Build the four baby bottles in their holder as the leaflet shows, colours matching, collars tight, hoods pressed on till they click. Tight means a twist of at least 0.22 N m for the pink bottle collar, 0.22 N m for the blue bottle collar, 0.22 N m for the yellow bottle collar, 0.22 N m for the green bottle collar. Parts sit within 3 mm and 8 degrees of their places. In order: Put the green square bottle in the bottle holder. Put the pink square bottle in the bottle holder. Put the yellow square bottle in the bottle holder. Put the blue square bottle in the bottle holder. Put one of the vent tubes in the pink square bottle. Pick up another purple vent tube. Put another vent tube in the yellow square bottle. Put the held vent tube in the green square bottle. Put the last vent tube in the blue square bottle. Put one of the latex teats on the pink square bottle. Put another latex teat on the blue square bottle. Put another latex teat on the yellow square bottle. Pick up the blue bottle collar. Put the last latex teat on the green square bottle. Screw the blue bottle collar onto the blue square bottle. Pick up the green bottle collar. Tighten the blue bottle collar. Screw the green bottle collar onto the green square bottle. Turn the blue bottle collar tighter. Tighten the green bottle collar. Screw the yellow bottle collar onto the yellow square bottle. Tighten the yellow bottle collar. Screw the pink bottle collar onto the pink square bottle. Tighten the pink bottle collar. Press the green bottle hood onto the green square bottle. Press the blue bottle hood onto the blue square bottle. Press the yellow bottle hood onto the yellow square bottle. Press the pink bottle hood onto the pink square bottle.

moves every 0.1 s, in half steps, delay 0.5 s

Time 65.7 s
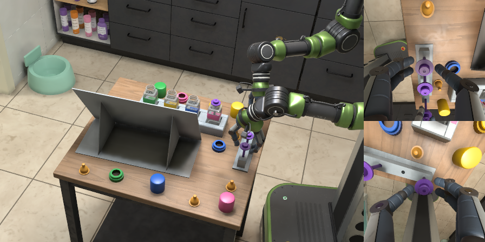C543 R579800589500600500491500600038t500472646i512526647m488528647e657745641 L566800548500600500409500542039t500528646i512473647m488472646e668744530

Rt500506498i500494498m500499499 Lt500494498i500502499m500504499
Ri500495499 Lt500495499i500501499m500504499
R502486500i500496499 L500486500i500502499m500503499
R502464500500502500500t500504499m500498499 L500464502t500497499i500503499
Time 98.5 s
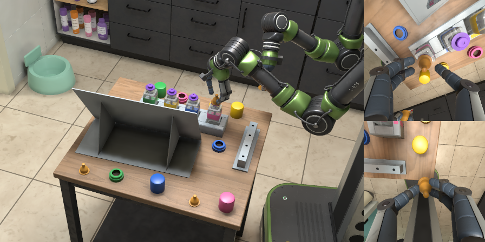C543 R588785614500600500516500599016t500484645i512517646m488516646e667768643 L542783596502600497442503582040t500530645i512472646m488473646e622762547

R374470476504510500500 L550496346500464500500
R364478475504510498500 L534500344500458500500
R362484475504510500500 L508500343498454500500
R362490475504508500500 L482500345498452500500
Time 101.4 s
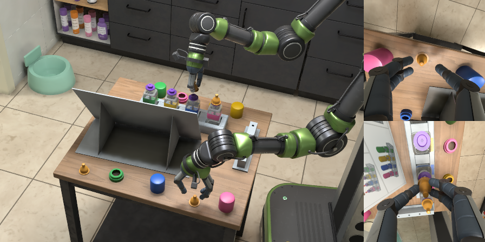C543 R522780602502600505530494595016t500483645i512517646m488516646e607750632 L521810504500600500401500517042t500530645i512471647m488471646e622763525

R504508502498500500500 L510504505
R504510504 L508506503
R502510504 L506510502
R504512504498500500500 L504512502
R504510502 L502512502
R504510502496500498500 L502512502
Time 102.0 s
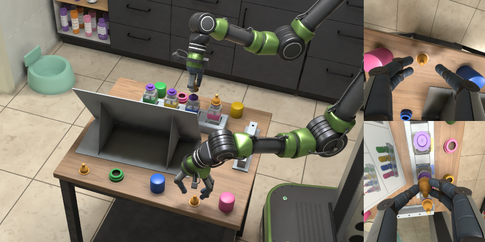C543 R522780602502600505530494595016t500483645i512516646m488516646e607750632 L522810505500600500401500517042t500530645i512471647m488471646e622763525

R504510502 L502512502
R504512504 L502512500
R502512504i500494498 L502512500
R502510502 L502512500
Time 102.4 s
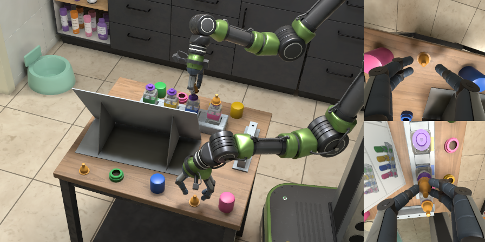C543 R522782603502600505530495595015t500483645i512516646m488516646e608751632 L523812505500600500401500517042t500530645i512471647m488471646e623764525

R502510502 L502512502
R502510502 L502512502
R502512502 L502512502
R502512502 L502512502
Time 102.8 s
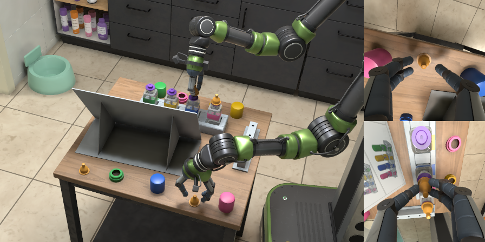C543 R523785603503600503530496595015t500483645i512516646m488516646e608751633 L523814505500600500401500517042t500530645i512471647m488471646e624764525

R502512502 L502512502
R504512502 L502512502
R504516502 L500512502
R502516500 L500510500
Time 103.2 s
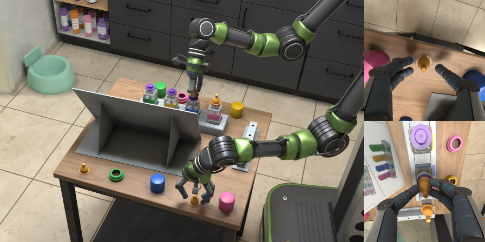C543 R523787603503600503530496595016t500483645i512516646m488516646e609751633 L523817505500600500401500517042t500530645i512471647m488471646e624764525

R502516500
hold
R504512502
L502498502
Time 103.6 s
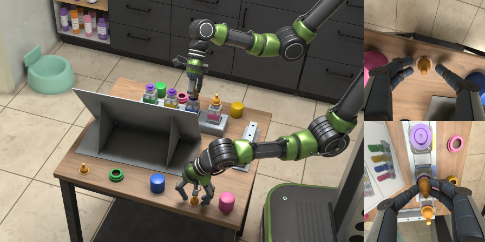C543 R522788603503600503530497595015t500484645i512516646m488515646e609751633 L523819505500600500401500517042t500530645i512471647m488471646e624764525

hold
hold
hold
hold
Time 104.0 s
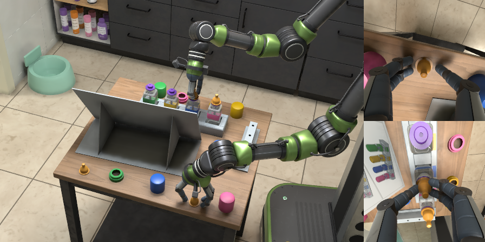C543 R522790603503600503530496595015t500483645i512516645m488515646e609752633 L523821505500600500401500517042t500530645i512471647m488471646e624764525

Rt500506498i500496499m500496498 Lt500496500i500505500m500503501
Rt500502500i500499500m500498500 Lt500495500i500506500m500504501
Rt500499500i500501500m500501500 Lt500495500m500504500
Rt500499500i500502500m500502500 Lt500495500i500506500m500505500
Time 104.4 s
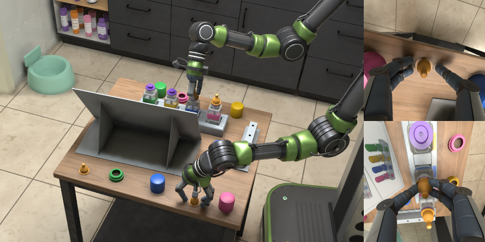C543 R522790603503600503530496595017t500482645i512516646m488516646e610752633 L523821505500600500401500517042t500530645i512471647m488471646e624764525

Rt500498499i500503500m500503500 Lt500495500i500506500m500506500
Rt500497499i500504500m500504500 Lt500495500i500506500
Rt500491500i500510501m500510501 Lt500495500i500506500m500505500
Rt500493500i500512501m500511501 Lt500495500i500506500m500506500
Ri500506501m500512501 Lt500501500i500503500m500506500
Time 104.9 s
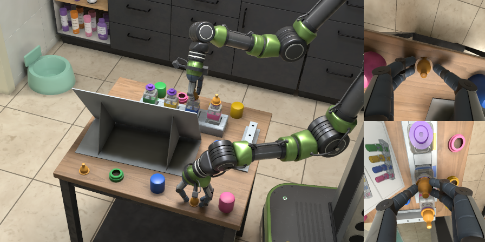C543 R523790603503600503530496595020t500480646i512518646m488517646e610752633 L523821505500600500401500517033t500525645i512476647m488475647e624764525

Lt500498499i500503499m500502499
Ri500499500m500501500 Lt500494498i500505498m500503498
Rm500497500 Lt500490497i500505498m500504498
R502494502 L502492502t500491497
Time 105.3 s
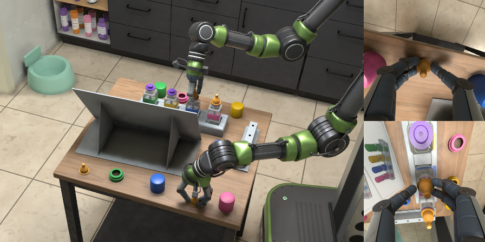C543 R523790603503600503530496595031t500475645i512524646m488522646e610752633 L523821505500600500401500517022t500520646i512482647m488480647e624764525

R502474502 L502466502i500507497m500506498
R504448504 L502434502
R511416511500502502500 L506394508m500507498
R522398525498504502500 L511368513500502500500
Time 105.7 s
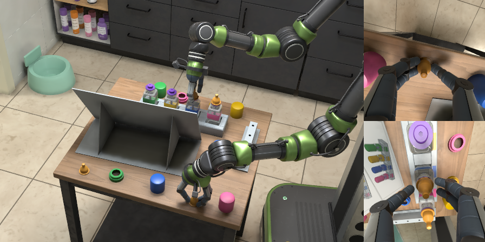C543 R523790603503600503530496595040t500472645i512528647m488530647e610752633 L523821505500600500401500517020t500520645i512483647m488482647e624764525

R541406551498508500500 L520352527500504498500t500493498i500508497
R561428578498512500500 L529352540500506498500
R579460599498516500500 L542362559500510498500
R585484609498520502500 L555376577500514498500
